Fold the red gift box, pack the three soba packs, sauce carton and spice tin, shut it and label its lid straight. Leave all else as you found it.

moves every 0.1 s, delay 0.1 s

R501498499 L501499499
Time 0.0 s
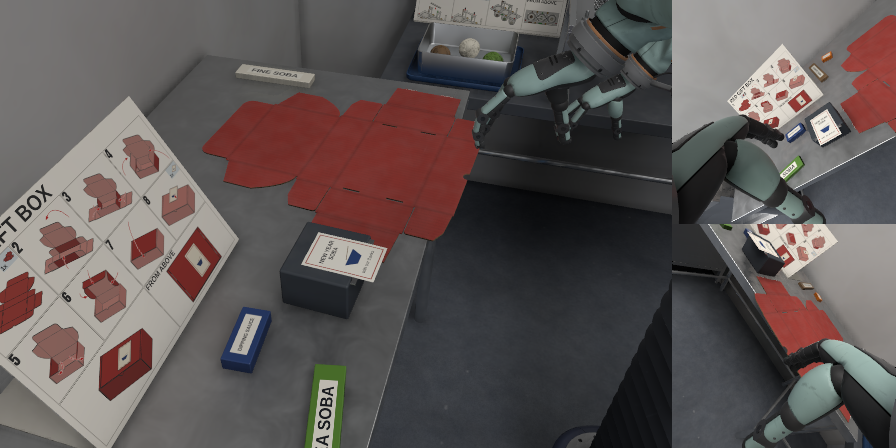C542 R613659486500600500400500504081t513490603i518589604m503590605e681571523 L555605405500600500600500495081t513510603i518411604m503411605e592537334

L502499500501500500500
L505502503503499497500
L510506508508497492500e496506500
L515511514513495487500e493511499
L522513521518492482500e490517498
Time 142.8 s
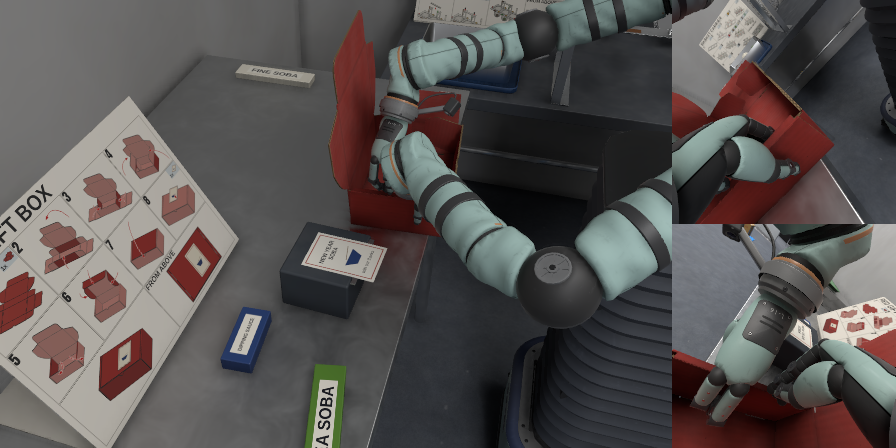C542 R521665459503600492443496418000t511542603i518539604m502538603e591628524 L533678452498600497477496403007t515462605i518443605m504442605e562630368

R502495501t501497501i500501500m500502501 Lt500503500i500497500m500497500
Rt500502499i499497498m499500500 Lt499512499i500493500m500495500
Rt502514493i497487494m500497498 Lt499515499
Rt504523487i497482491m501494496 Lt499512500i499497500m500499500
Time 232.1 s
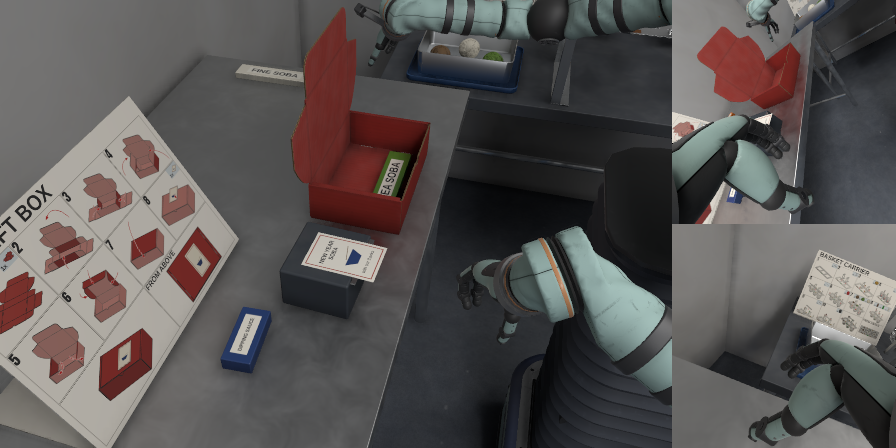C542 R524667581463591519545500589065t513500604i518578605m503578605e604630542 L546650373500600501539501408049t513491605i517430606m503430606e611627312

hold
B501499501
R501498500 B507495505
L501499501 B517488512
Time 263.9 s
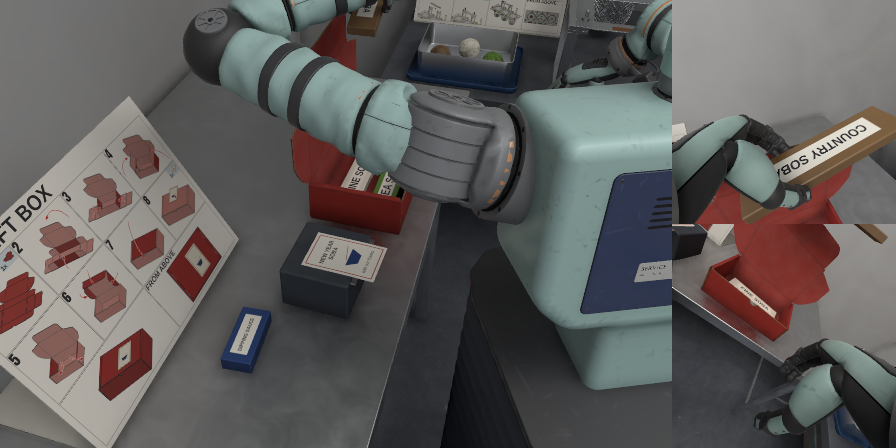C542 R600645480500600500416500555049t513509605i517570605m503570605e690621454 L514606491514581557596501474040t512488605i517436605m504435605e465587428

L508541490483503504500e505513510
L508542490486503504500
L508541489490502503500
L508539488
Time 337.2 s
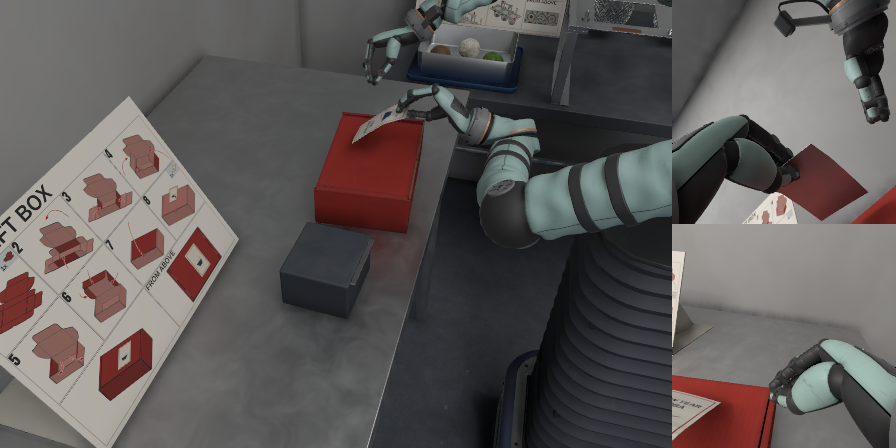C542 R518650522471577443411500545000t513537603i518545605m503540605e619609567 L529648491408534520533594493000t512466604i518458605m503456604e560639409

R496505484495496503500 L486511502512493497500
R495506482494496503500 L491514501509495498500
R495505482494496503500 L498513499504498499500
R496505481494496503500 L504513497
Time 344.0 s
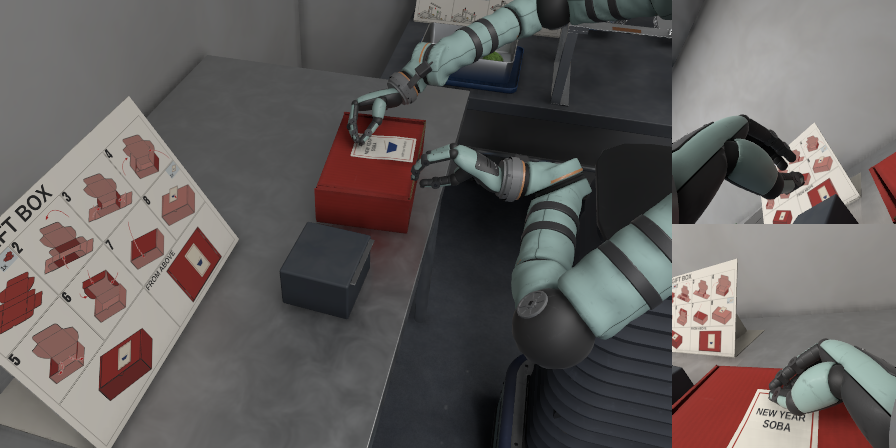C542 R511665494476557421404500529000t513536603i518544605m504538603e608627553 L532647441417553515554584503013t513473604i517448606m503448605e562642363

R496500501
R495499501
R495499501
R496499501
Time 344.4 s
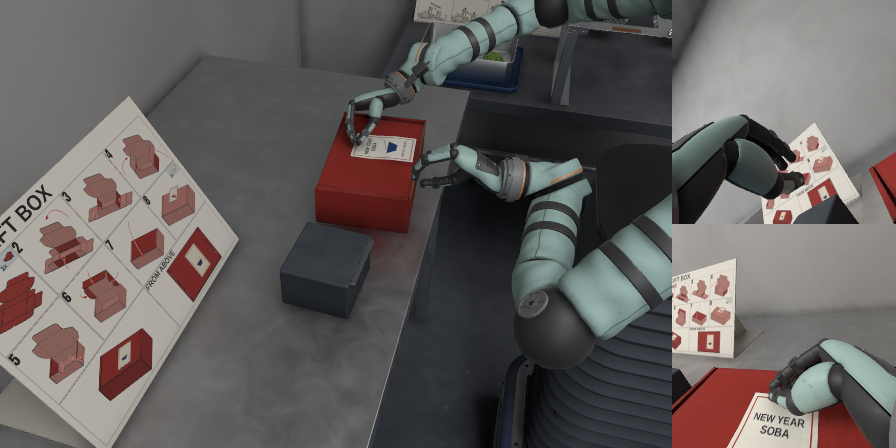C542 R509665494476557421404500529000t513536603i518544605m504538603e606626553 L532647441417553515554584503013t513473604i517448606m503448605e562642363

R497500501
R499500501
hold
hold
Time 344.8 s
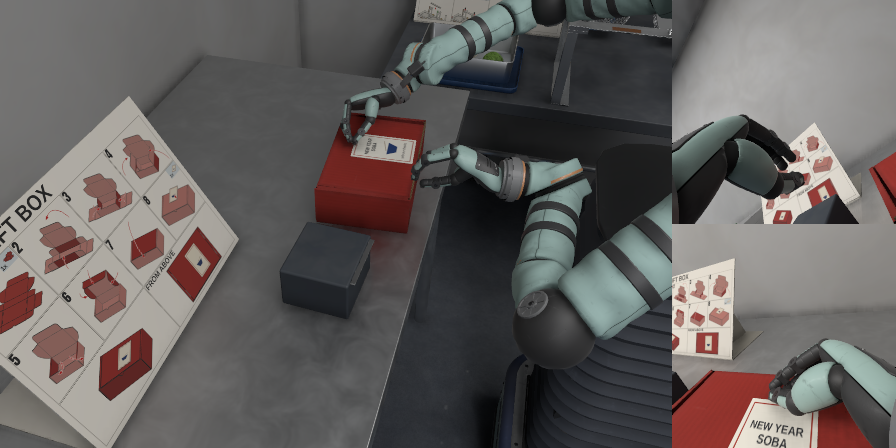C542 R507665495476557421404500529000t513536603i518544605m504538603e605625552 L532647441417553515554584503013t513473604i517448606m503448605e562642363

R506492498
R513486497
R524488494m500501501
R536494490
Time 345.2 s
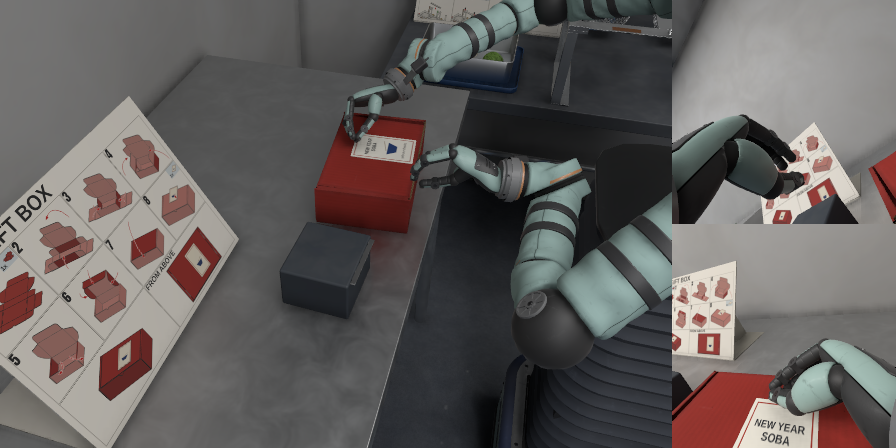C542 R511662494476557422404500529000t513536603i518544605m503540604e610627555 L532648441417553515554584503013t513473604i517448606m503448605e562642363

R541497490
R541499490
R539500490
R536501490e524510505
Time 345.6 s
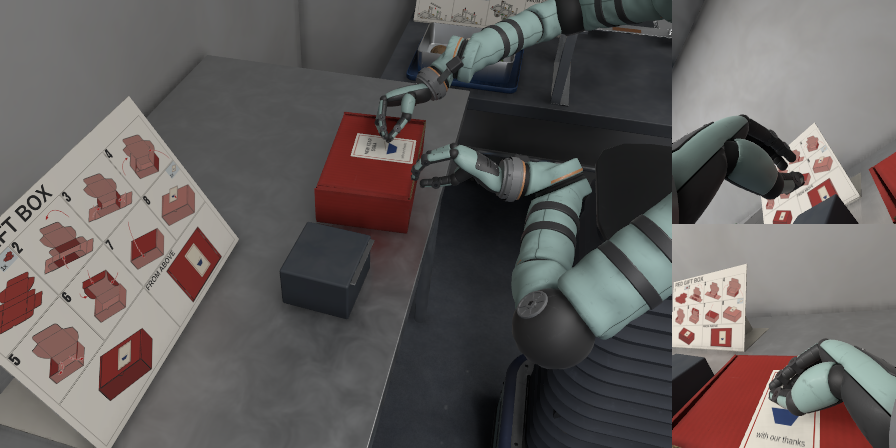C542 R528662490475557422405500530000t513536603i518544605m503540605e624635559 L532647441417553516554584503013t513473604i517448606m503448605e562642363

R526504492
R515508495
R506509497
R502508499
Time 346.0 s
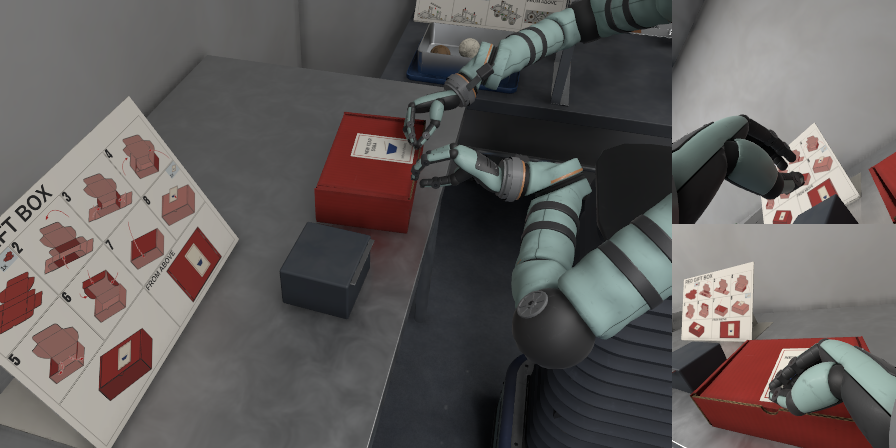C542 R537665488476557422404500529000t513536603i518544605m503540605e630639559 L532647441417553515554584503013t513473604i517448606m503448605e562642363

R501504500501500500500
R501503500
R499503500
R497503501
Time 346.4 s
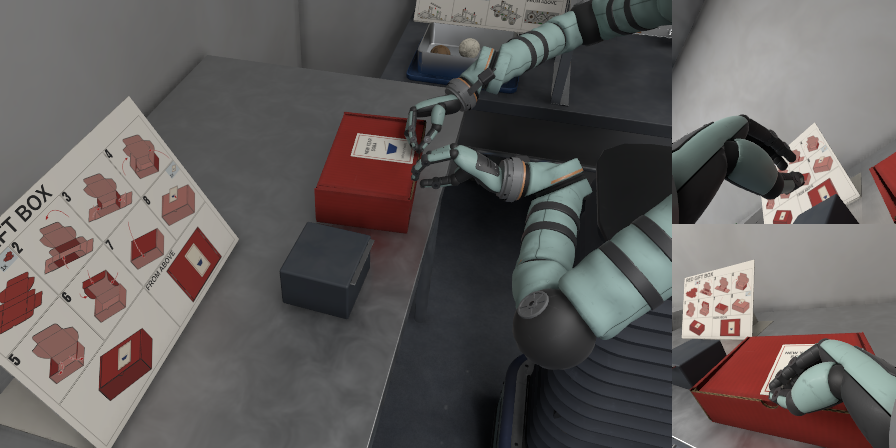C542 R537666487476557422404499529000t513536603i518544605m504539604e630639558 L532647441417553516554584503013t513473604i517448606m503448605e562642363

R496502501
R496502502
R495502502
R495501502
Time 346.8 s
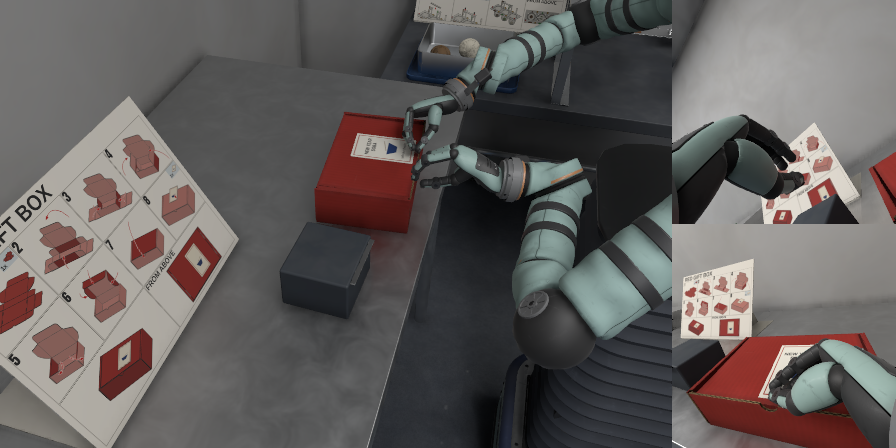C542 R535666488476558422404500529000t513536603i518544605m504538603e628638558 L532648441417553515554584503013t513473604i517448606m503448605e562642363

R496499501
R496500500
hold
hold
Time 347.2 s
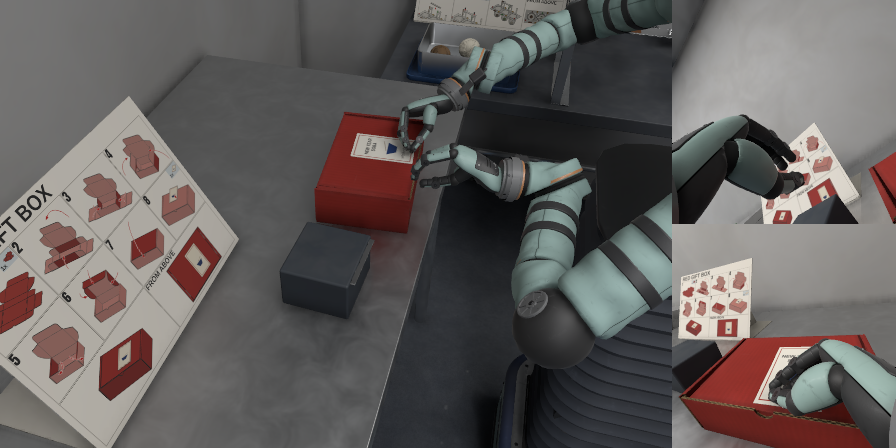C542 R533666488476558422404500529000t513536603i518544605m504537603e627638558 L532647441417553515554584503013t513473604i517448606m503448605e562642363

hold
R494500501
R489500502
R486500502
R485500503
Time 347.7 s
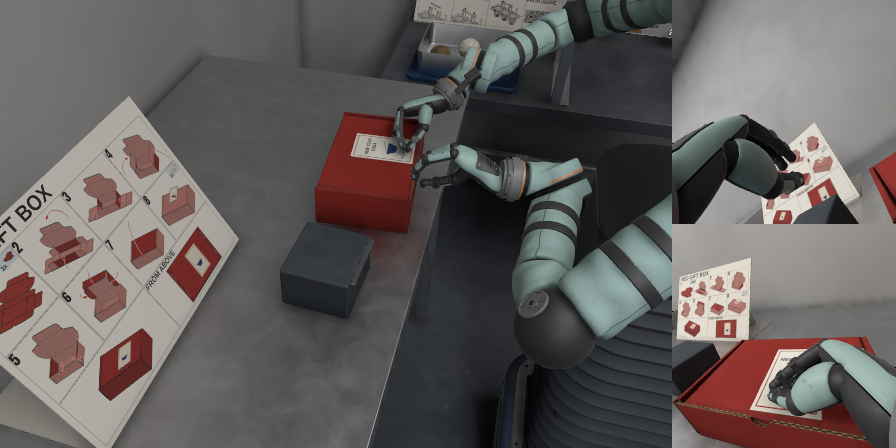C542 R530666489476557422404500529000t513536603i518544605m504537603e623636558 L532647441417553515554584503013t513473604i517448606m503448605e562642363

R484500503
R484500503
R484500504
R484500504
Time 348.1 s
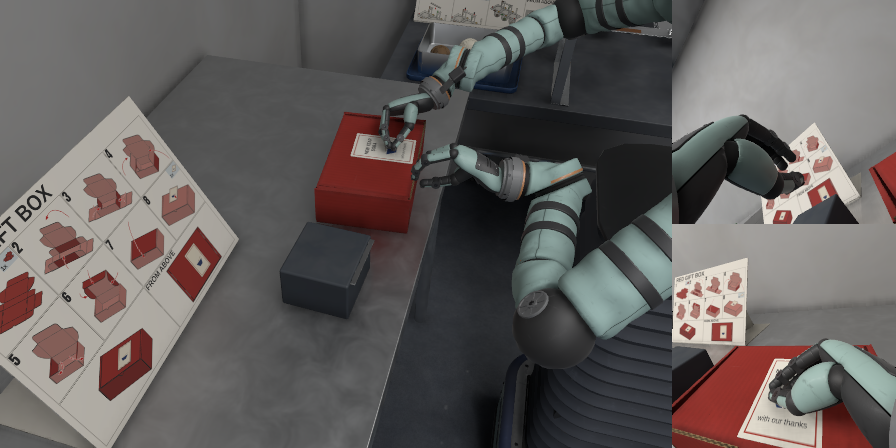C542 R523666491476557422404500529000t513536603i518544605m504537602e618633557 L532647441417553515554584503013t513473604i517448606m503448605e562642363

R484500503
R484500503t500503499
R484500504
R485500504
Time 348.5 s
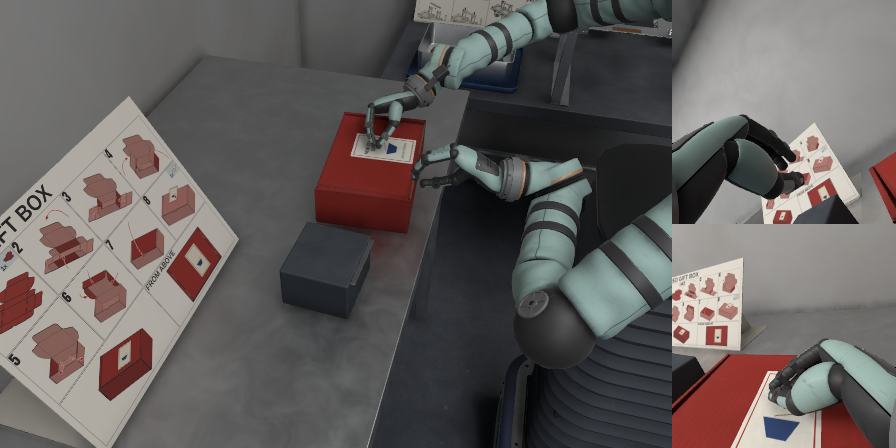C542 R516666492476557422404500529000t513536603i518544605m504536602e612629555 L532647441417553515554584503013t513473604i517448606m503448605e562642363

R490500502
R496498501
R501489501
R503479502m499504502
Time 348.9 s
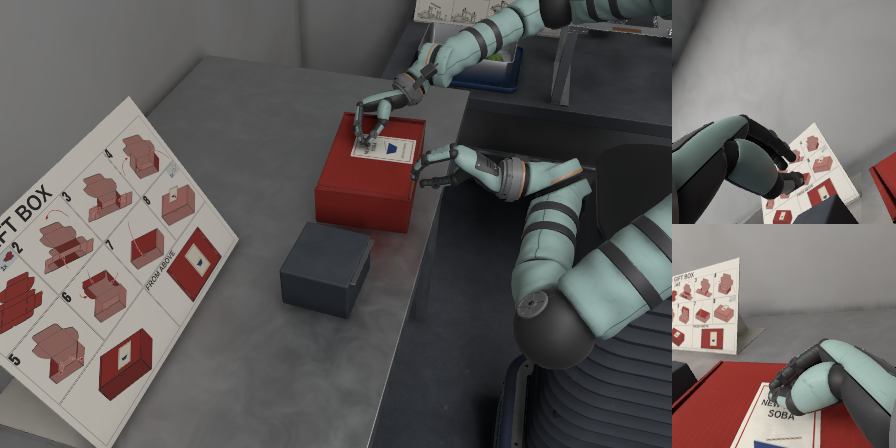C542 R513665493476558422404500529000t513536603i518544605m504539604e610627555 L532648441417553515554584503013t513473604i517448606m503448605e562642363

R503483501500500500500
R503492500m500501500
hold
hold
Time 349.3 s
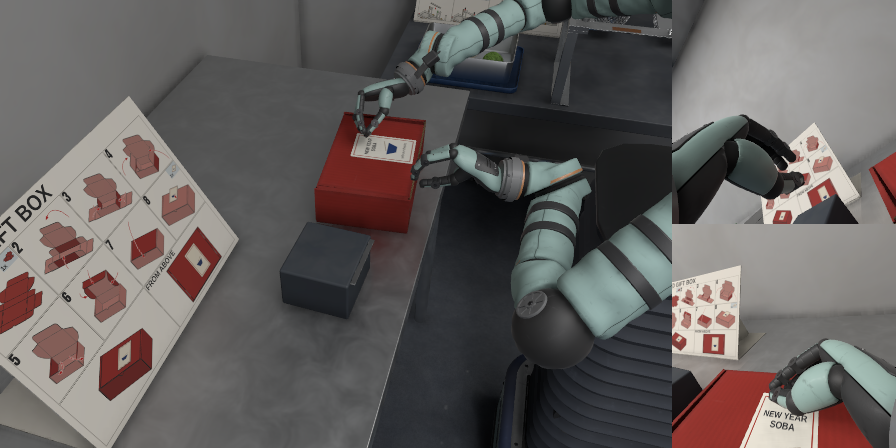C542 R514660494476558422404500529000t513537603i518544605m503541604e611625556 L532647441417553515554584503013t513473604i517448606m503448605e562642363

Rm500499500
hold
R500498500
hold
R501499500
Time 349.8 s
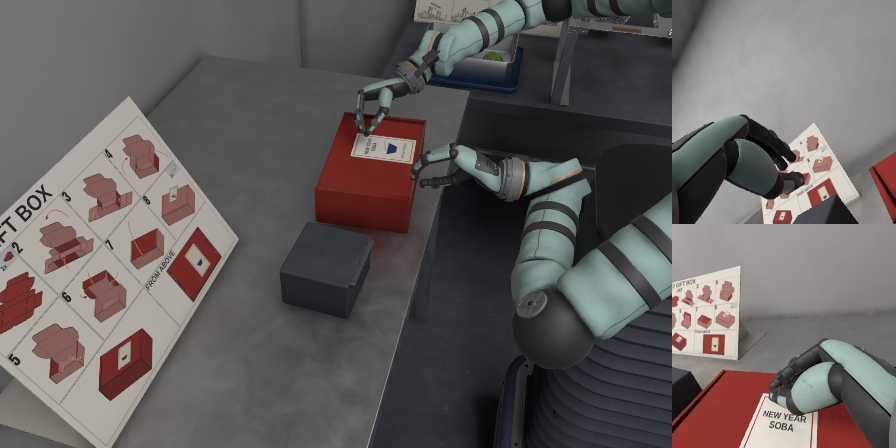C542 R513660494476558422404500529000t513537603i518544605m503540604e610625556 L532647441417553515554584503013t513473604i517448606m503448605e562642363

hold
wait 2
R511492509504505498500t500498500i500501500m500504501 L500497497500500499500t500506500i500494500m500495500
R520485520509511496500t500483503i501515503m499516503 L499495495500500497500t500511500i500489500m500489500
R524482526510514496500t500466502i502530502m499530503e522495515 L499494495499500497500t500516500i500484500m500484500
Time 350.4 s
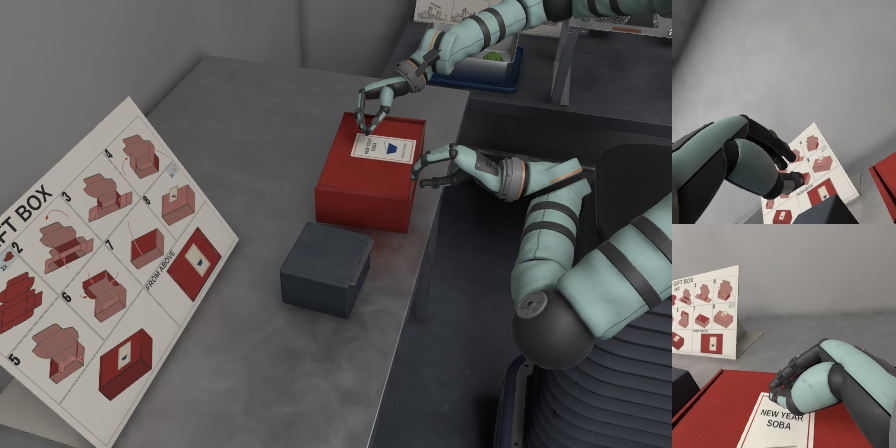C542 R516659497473561426406501534000t513535603i518546605m503542605e615626559 L532647440417554515555583503019t513476604i517445606m503445605e562641362

R525482527509514496500t500464500i499532500m500535500 L499495495499500497500t500517500i500483500m500483500
R527482530508514496500i499522497 L498495494499500496500t500518500i500482500m500482500
R529482534506514496500m501513498 L498495494499500496500t500514500
R530482536504514497500m501505499 L498495494499500497500
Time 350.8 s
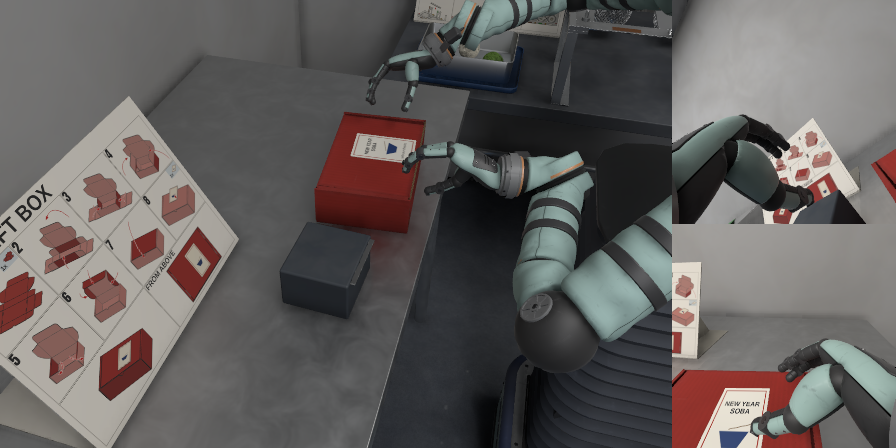C542 R527651511462572441416500554066t513499605i518579606m503578606e626620567 L531646438421559515560580501061t513497605i518423606m503424606e561639359

R530482536503514498500t500499500 L499495494500500497500
R530482536503513498500 L499495494500500496500
R528483534503512497500 L498495495499500497500i500499500
R518489520502508498500 L499496496
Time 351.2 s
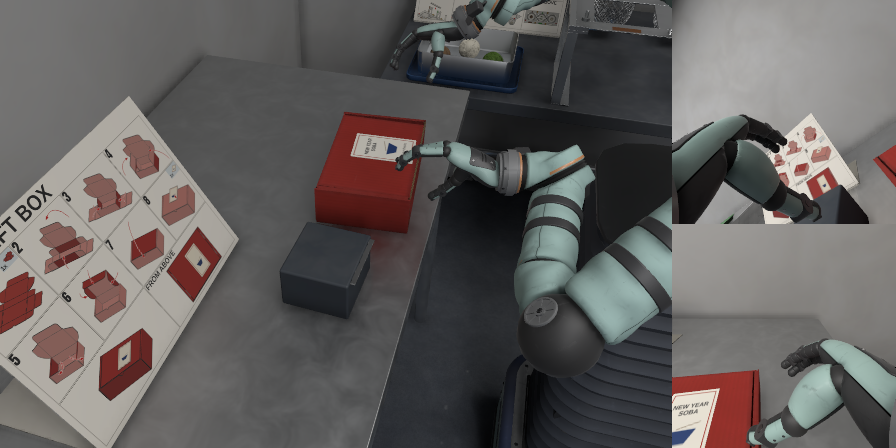C542 R539644528454576453429500570071t513497604i518581605m504581606e640610573 L530644436424563514564577501070t513503605i518420606m503420605e561638357

R507496506 L500498498
hold
hold
hold
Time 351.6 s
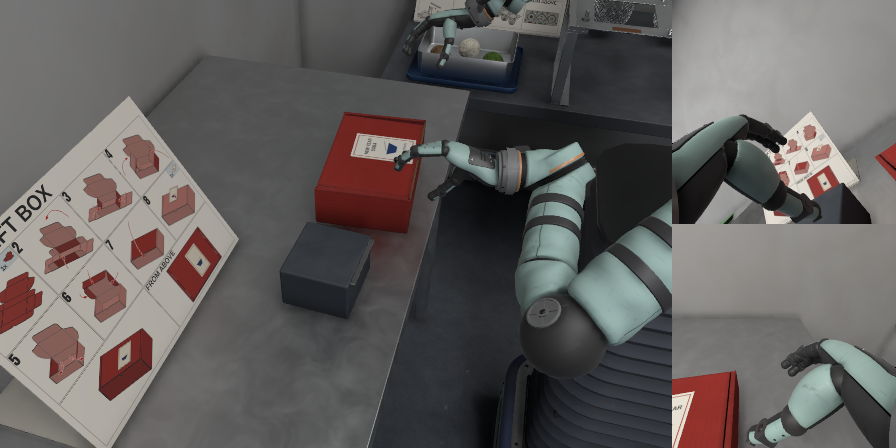C542 R542643531453577456432500573071t513497604i518581605m504581606e642609573 L530644435424564514564576500071t513503605i518419606m503420605e561637356

hold
R501498499
hold
hold
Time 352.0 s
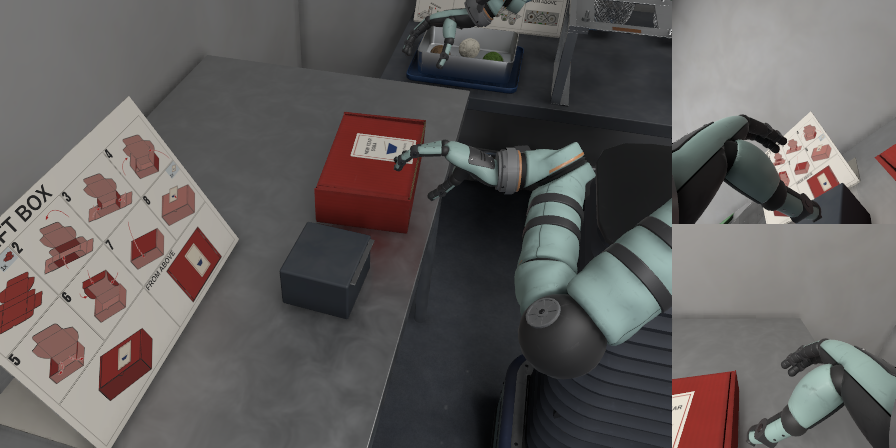C542 R542643531453577456432500573071t513497604i518581605m504581606e642609573 L530644435424564514564577500071t513503605i518419606m503420605e561637356

hold
hold
hold
hold
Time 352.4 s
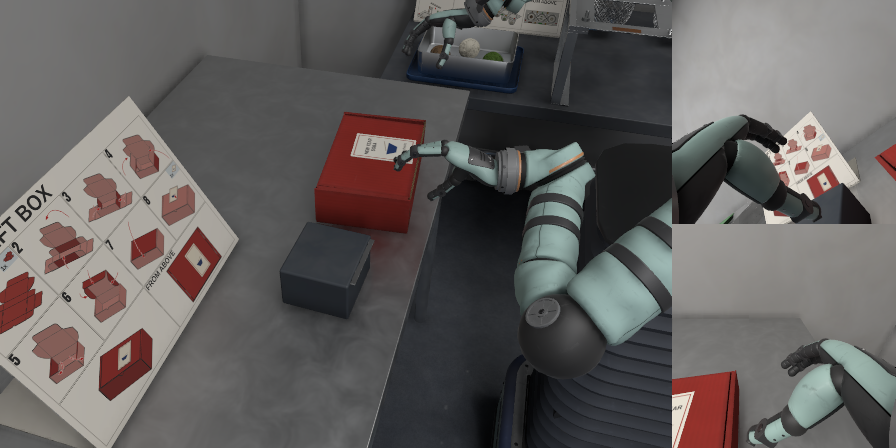C542 R542643531453577456432500573071t513497604i518581605m504581606e642609573 L530644435424564514564577500071t513503605i518419606m503420605e561637356

hold
hold
hold
hold
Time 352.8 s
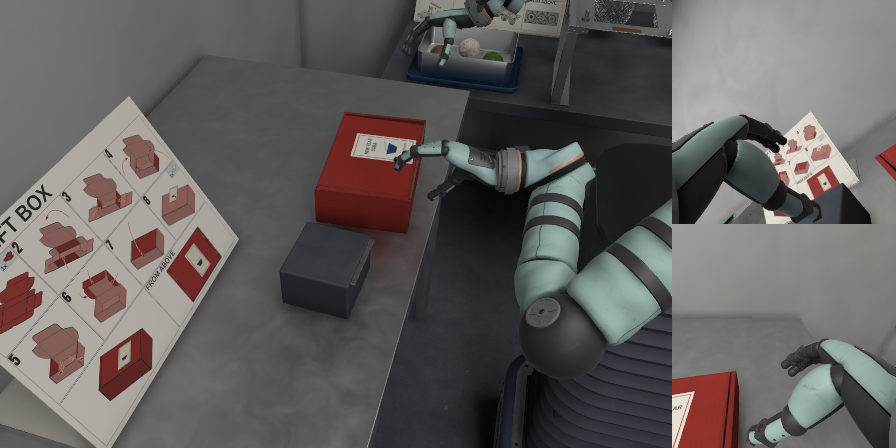C542 R542643531453577456432500573071t513497604i518581605m504581606e642609573 L530644435424564514564577500071t513503605i518419606m503420605e561637356

done
